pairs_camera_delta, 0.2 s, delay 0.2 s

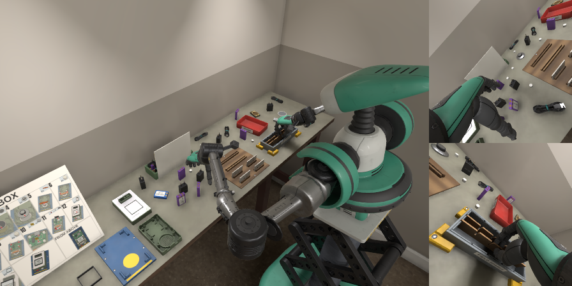R 344 -44 1539, 2 67 75, -71 -52 48, 5, tips 15 36 124, 24 56 125, 7 57 124, -10 43 56, -22 41 51. L -45 117 1175, 0 79 62, 46 55 -70, 96, tips 15 12 123, 21 -106 124, 4 -106 125, -13 -107 122, -28 -104 102. Base. Camera 964, 0 -78 -62

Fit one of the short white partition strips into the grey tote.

R: position x=-1 y=-30 z=-23 grip=+2 thumb thumb_x=+0 thumb_y=+0 thumb_z=+0 index index_x=+0 index_y=+1 index_z=+0 middle middle_x=+0 middle_y=+2 middle_z=+1 ring ring_x=+0 ring_y=-3 ring_z=+6 little little_x=+0 little_y=-2 little_z=+4 | L: position x=+0 y=+1 z=+1
